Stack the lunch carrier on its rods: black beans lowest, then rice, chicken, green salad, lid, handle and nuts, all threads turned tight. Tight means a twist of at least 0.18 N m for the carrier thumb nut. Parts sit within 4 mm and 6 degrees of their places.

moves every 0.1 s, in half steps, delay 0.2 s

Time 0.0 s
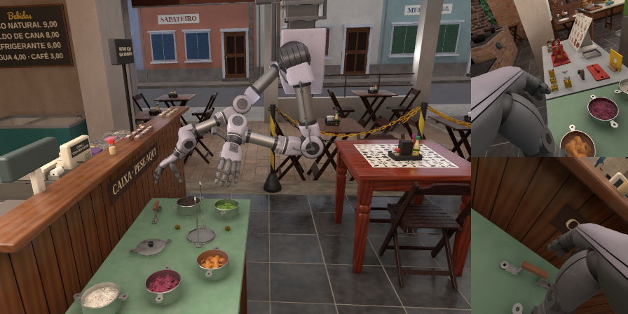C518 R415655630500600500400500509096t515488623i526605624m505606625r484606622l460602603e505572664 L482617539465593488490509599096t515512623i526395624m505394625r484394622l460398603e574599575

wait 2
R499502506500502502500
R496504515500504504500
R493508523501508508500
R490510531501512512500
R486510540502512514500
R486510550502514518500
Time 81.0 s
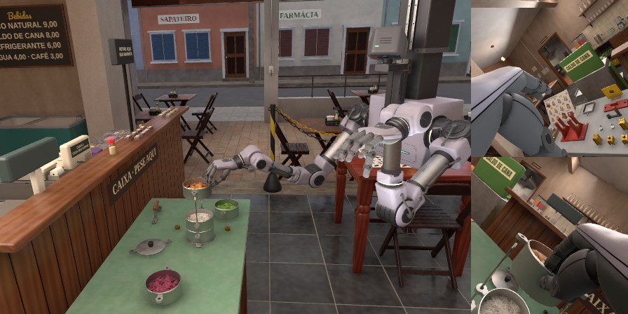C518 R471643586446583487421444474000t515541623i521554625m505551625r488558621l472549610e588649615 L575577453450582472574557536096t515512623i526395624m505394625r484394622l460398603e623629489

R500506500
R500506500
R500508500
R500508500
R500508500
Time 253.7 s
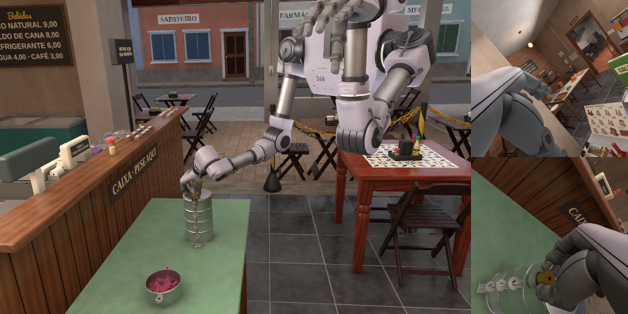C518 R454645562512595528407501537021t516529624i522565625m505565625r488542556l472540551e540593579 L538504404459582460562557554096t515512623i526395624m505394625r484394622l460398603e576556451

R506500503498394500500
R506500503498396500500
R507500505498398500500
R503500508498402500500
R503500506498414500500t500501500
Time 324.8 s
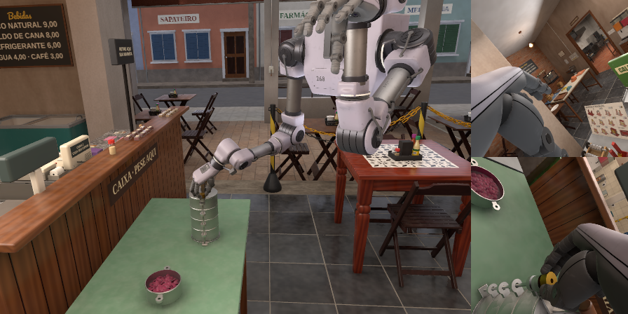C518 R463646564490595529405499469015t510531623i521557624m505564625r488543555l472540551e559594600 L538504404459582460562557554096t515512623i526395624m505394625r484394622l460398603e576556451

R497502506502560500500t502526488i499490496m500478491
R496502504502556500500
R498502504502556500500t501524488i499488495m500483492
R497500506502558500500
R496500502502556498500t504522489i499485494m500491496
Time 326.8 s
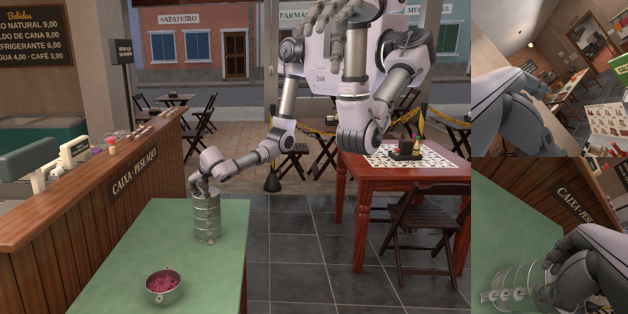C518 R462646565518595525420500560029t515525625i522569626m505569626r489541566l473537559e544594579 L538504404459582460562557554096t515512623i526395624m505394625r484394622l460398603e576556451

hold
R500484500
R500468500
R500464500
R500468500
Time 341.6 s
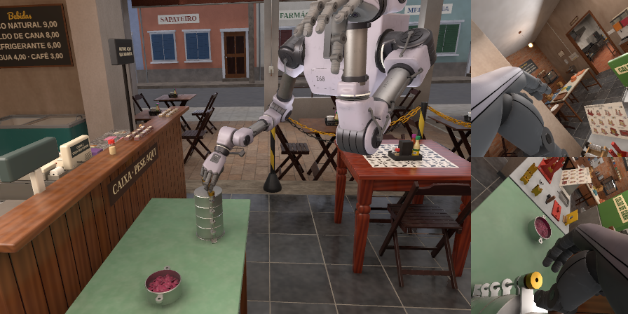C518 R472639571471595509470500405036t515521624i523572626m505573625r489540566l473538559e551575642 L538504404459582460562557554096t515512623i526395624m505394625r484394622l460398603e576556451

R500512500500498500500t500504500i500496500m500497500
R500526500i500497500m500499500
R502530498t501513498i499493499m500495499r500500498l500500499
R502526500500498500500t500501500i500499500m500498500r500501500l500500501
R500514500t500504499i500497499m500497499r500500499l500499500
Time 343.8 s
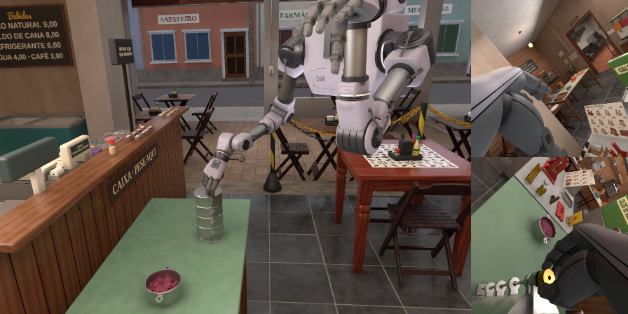C518 R472646572471595509471500404017t514532624i522564625m505563625r489540561l473538555e553578638 L538504404459582460562557554096t515512623i526395624m505394625r484394622l460398603e576556451

R500500498500512500500r500501497l500501498
R500500496500526500500
R500500496500540500500
R500500496500550500500r500501499l500501499
R497498494500556500500
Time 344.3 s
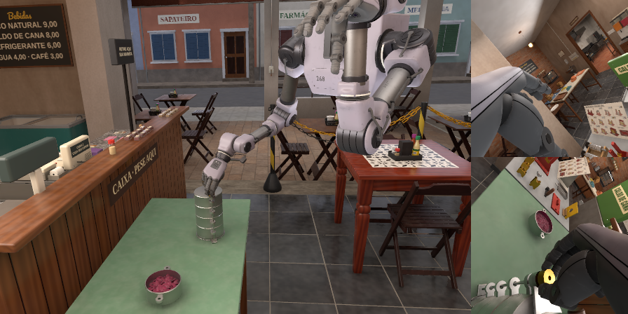C518 R472646571472595513459500409017t512532624i522563625m505563625r488541557l473539552e556580636 L538504404459582460562557554096t515512623i526395624m505394625r484394622l460398603e576556451

R497498494502558500500t511535484i499485494m500483492r500502499l500501499
R496498496502558502500
R496500500502558502500t508530487i499489496m500482492l500501499
R498500500502558500500t509532485i499489496m500480491
R498500500502558500500m500478490
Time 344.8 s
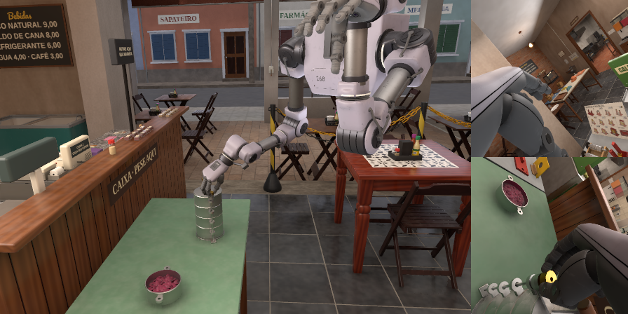C518 R472646570484595525416500446015t512533624i522560624m505566625r488543555l472540551e566589616 L538504404459582460562557554096t515512623i526395624m505394625r484394622l460398603e576556451

R498500502502556500500t507530485i499490496m500476489
R496500504502558500500t500524487i499493497m500479491
R496502504502558500500
R496502502502556500500t501519490i499489496m500491496
R496500500502556500500t502515493m500497500
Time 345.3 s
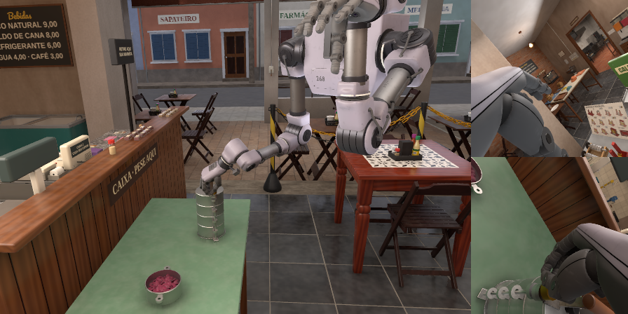C518 R472646570500595530400501498000t517549618i521557623m505549619r488543555l472540551e565594600 L538504404459582460562557554096t515512623i526395624m505394625r484394622l460398603e576556451

R498500498502546500500t498486506i501506502m500511506r500498503l500499502
R500500500500524500500t498489506i500503502m500511506r501497511l501497509
Rt498494505i500500502
hold
Rt499501501i500495500
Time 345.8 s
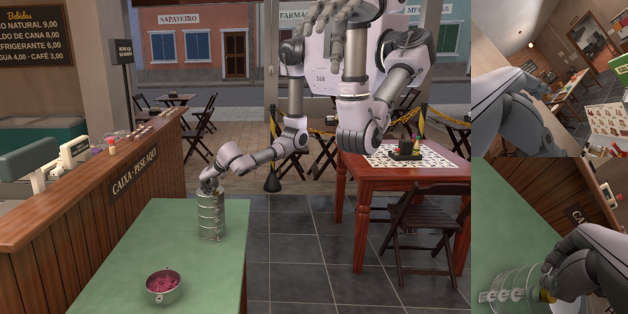C518 R471645570509595529404500530003t516542624i522561625m505559625r489540564l473537558e560595592 L538504404459582460562557554096t515512623i526395624m505394625r484394622l460398603e576556451

R500500500500500500500t499491500i500500499m500499500
Rt498485500i500504500m500502500
R500500500500498500500t498480499i501509500m500506500
Rt498477499i501511500m500510500
Rt498481498i501508500
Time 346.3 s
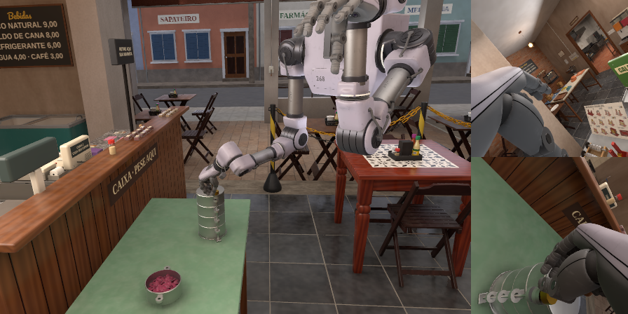C518 R471645570509595529404500530009t516536624i522560625m505560625r489540566l473537560e560595592 L538504404459582460562557554096t515512623i526395624m505394625r484394622l460398603e576556451

Rt500493500
Rt500504501
Rt501508502
hold
hold
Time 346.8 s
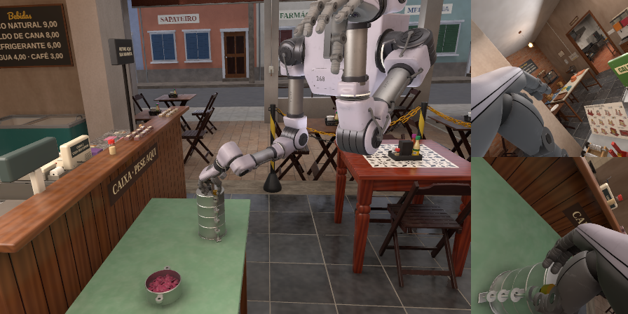C518 R471645570509595529404500529034t515521624i522569625m505570625r489540566l473537560e560595592 L538504404459582460562557554096t515512623i526395624m505394625r484394622l460398603e576556451

hold
R500472500t500498500i500503500m500503500
R500442500t500497500
R498416498498492500500
R496406496494484501500i500501500
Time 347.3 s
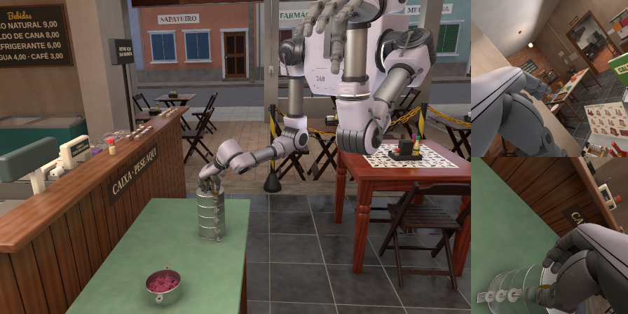C518 R471639570509595529404500529034t515522625i523572625m505572625r489540566l473537560e560595592 L538504404459582460562557554096t515512623i526395624m505394625r484394622l460398603e576556451

R491426495492474501500
R489460491490468501500
R489484489488464501500
R487496491488464499500
R487500491488464499500
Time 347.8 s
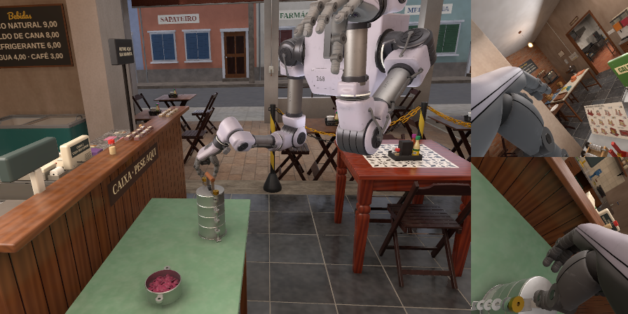C518 R469623568502597523400500508036t515521625i523572625m505573625r489540566l473537560e559594597 L538504404459582460562557554096t515512623i526395624m505394625r484394622l460398603e576556451

R487498491488464499500
R487498491488464497500
R487500493488466497500
R489500493490474497500
R493500495494482497500
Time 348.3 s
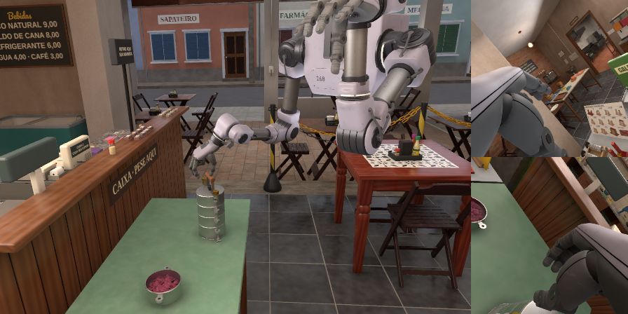C518 R465623565497599511405500470036t515521625i523572625m505573625r489540566l473537560e553589617 L538504404459582460562557554096t515512623i526395624m505394625r484394622l460398603e576556451

R496500496
hold
hold
hold
B499499500
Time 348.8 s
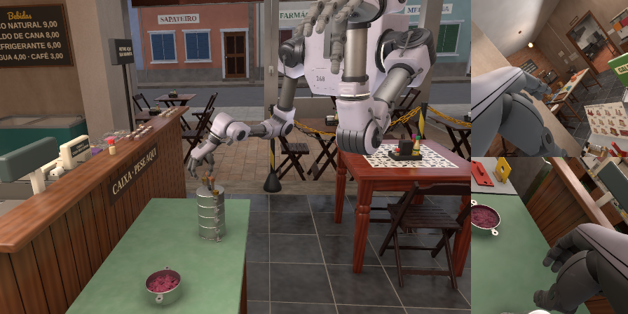C518 R464623564497600508407501462036t515521625i523572625m505573625r489540566l473537560e550587621 L538504404459582460562557554096t515512623i526395624m505394625r484394622l460398603e576556451

B495495500
B486486500
B476476500
B468468500
B463462500
B459458501
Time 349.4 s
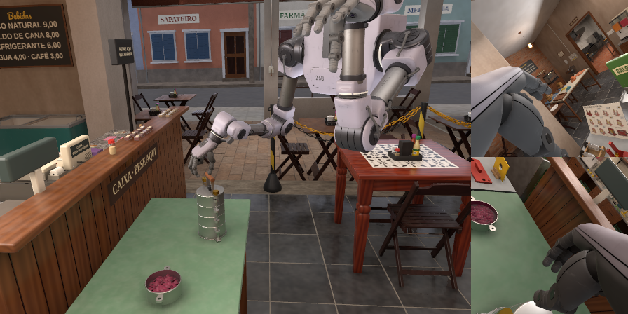C518 R464623572497600508407501462036t515521625i523572625m505573625r489540566l473537560e550587629 L539504412459582460562557554096t515512623i526395624m505394625r484394622l460398603e576556459

B459458501
B460460500
B465464500
B471471500
B480480500
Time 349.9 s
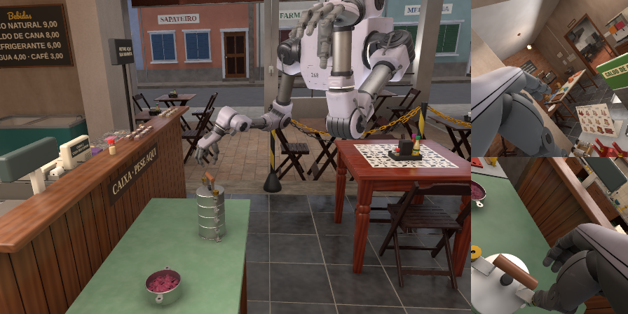C518 R467623606497600508407501462036t515521625i523572625m505573625r489540566l473537560e553587666 L542504446459582460562557554096t515512623i526395624m505394625r484394622l460398603e579556496

B489489500
hold
hold
hold
hold
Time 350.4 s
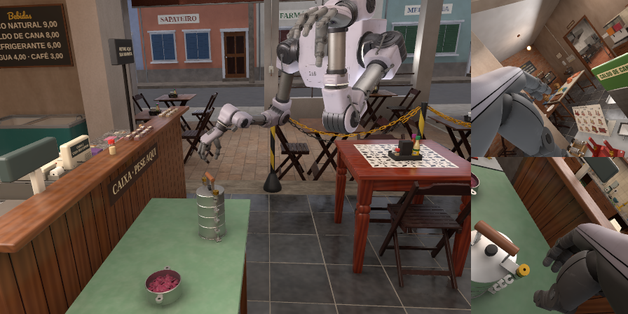C518 R468623617497600508407500462037t515521625i523572625m505573625r489540566l473537560e554587674 L543504456459582460562557554096t515512623i526395624m505394625r484394622l460398603e580556504

hold
hold
R498500498498492498500
R494500497496482498500
R487500495494474497500
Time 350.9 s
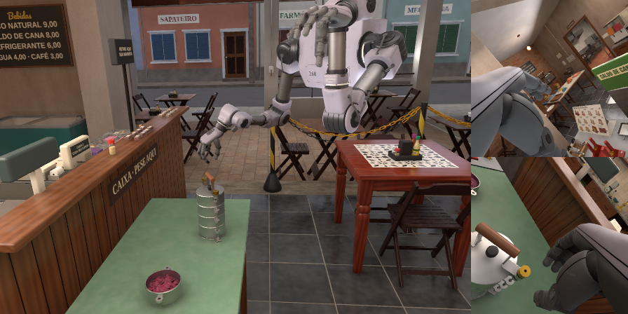C518 R468623616497600507408501462037t515521625i523572625m505573625r489540566l473537560e554587674 L543504456459582460562557554096t515512623i526395624m505394625r484394622l460398603e580556504

R487500493489468495500
R487498493489466493500
R487500493491466493500
R485500490491466493500
R485500492491466491500
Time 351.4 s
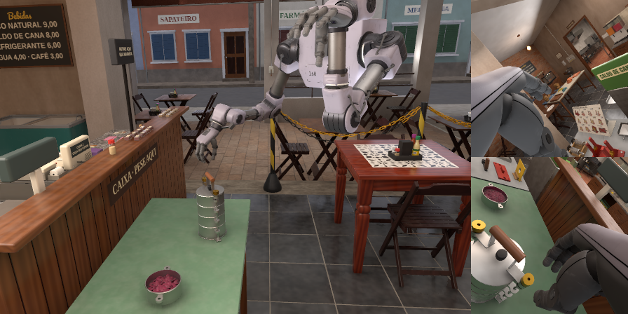C518 R465623615501600500422501438037t515521625i523572625m505573625r489540566l473537560e544580685 L543504456459582460562557554096t515512623i526395624m505394625r484394622l460398603e580556504

R485504492491466491500
R487516493493468491500
R489544491493472493500
R491568493495476494500
R498566496498486496500
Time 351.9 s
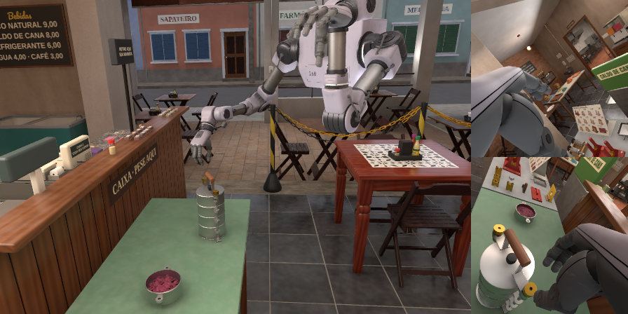C518 R462626612509599494445500416037t515521625i523572625m505573625r489540566l473537560e531572690 L543504456459582460562557554096t515512623i526395624m505394625r484394622l460398603e580556504

R498546498
R500526500
hold
R500500502500500500500
hold
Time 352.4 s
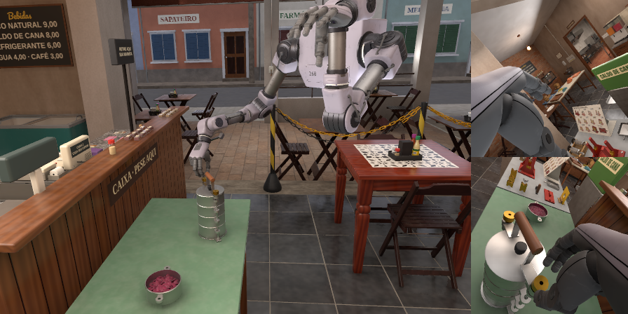C518 R461639611512599493452500412037t515521625i523572625m505573625r489540566l473537560e532578681 L543504456459582460562557554096t515512623i526395624m505394625r484394622l460398603e580556504

R500500500
R500502500t500503500i500498500m500498500
R500514500t500502500i500499500m500499500
R500524498t500509498i500496499m500496499r500500499l500500499
R500528498t500501500i500499500m500499500r500499500l500501500
R500524500t500502500i500499500m500499500l500501500
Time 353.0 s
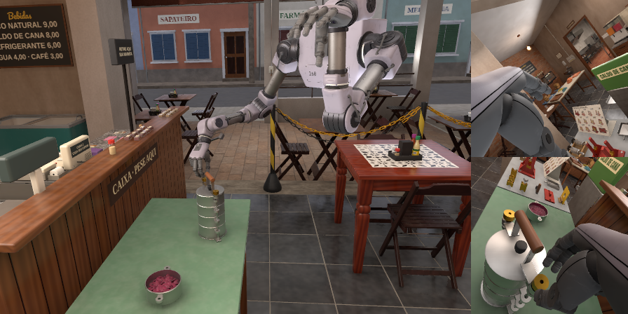C518 R461641611512599493452500412033t515523624i523571625m505571625r489540566l473537560e532579679 L543504456459582460562557554096t515512623i526395624m505394625r484394622l460398603e580556504

R500516500t501509498i500496499m500496499r500500498l500500499
Rt500499500i500499500m500499500r500501500l500499500
Rt500505499i500498500m500497499r500501499
Rt499495501i500501501m500501501r500500501l500500501
hold
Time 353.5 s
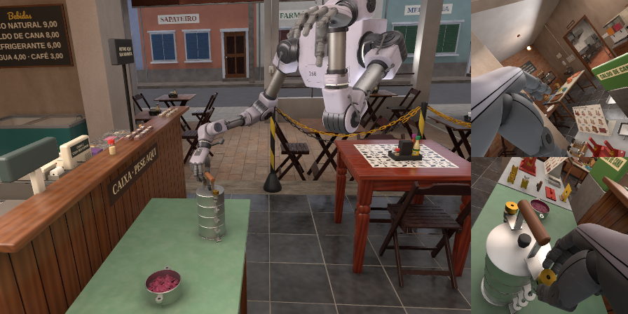C518 R461645611512599493452500412024t515528623i522568625m505568625r489540565l473537559e533581677 L543504456459582460562557554096t515512623i526395624m505394625r484394622l460398603e580556504

Rt500496501i500499501m500499501
Ri500495500m500495500
Ri499494500
Ri499493500m500495500
Rt500503499i500498499m500499499
Rt501513497i500494498m500495498r500500499l500500498
